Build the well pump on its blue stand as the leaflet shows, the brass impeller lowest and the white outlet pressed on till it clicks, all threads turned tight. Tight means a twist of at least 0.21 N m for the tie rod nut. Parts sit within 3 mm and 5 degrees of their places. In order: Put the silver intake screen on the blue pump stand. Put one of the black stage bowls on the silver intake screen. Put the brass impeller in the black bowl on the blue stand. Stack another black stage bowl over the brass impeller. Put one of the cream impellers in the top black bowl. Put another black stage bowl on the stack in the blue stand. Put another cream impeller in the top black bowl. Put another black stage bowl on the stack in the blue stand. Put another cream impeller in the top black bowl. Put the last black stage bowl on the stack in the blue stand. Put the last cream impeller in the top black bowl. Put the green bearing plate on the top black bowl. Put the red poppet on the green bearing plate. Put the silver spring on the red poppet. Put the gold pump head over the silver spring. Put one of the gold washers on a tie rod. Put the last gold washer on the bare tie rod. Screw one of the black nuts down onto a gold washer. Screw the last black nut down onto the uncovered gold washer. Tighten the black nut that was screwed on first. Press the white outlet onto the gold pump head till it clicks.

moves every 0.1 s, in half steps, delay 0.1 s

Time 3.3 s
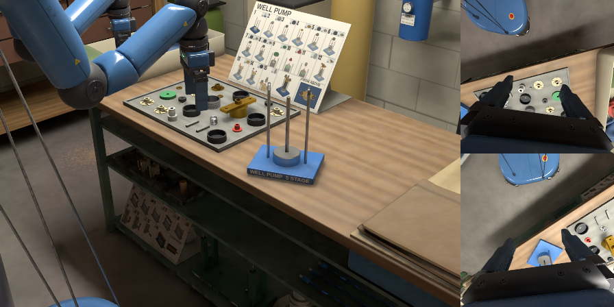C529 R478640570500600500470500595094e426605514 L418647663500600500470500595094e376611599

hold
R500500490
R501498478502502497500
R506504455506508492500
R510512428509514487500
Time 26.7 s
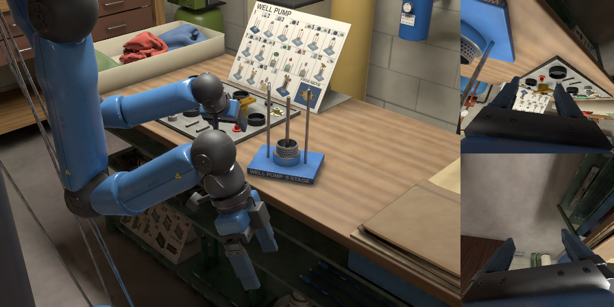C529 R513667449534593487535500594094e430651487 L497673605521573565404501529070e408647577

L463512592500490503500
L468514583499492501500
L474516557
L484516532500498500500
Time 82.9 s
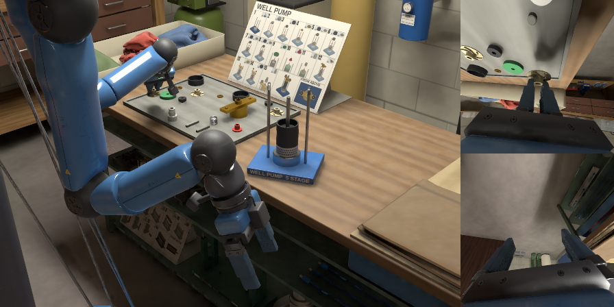C529 R513667449534593487535500594094e430651487 L435678684472574561410501457016e395649595

L562474414500516500500
L563474416500518500500
L563474416500518500500
L563474416501518499500
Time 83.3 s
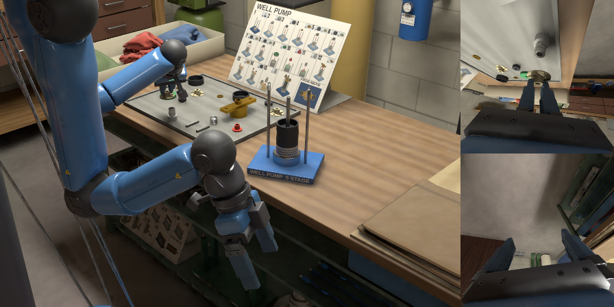C529 R513667449534593487535500594094e430651487 L450671663481573565404501471016e394650588

L563472416501518499500
L563472416501518499500
L565472414501520499500
L566472416501520499500
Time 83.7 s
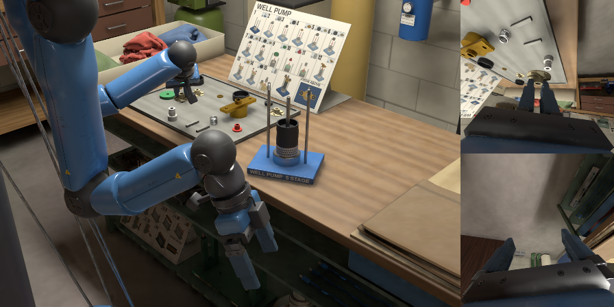C529 R513667449534593487535500594094e430651487 L462666646490572568401502483016e395650586

L566472416501520499500
L567474417501520499500
L567474417500520500500
L566474416500520500500
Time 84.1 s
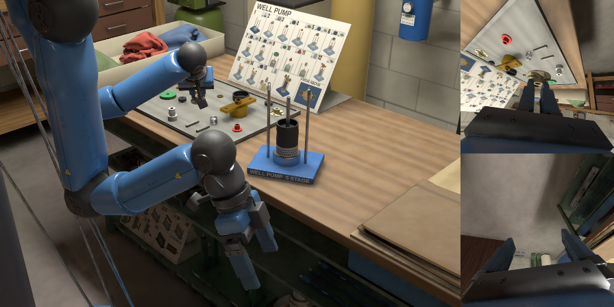C529 R513667449534593487535500594094e430651487 L477660628501571570400503498016e401649583

L563474416501520499500
L562474414501520499500
L562474414500520497500
L562472414500520497500
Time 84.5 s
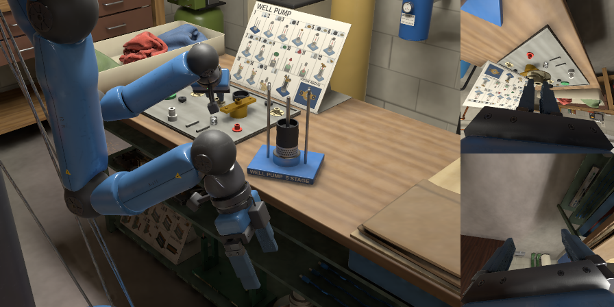C529 R513667449534593487535500594094e430651487 L491654609512571570401503513016e410646578

L563472416501518499500
L567470420500518500500
L574468427499516501500
L578466434497514503500
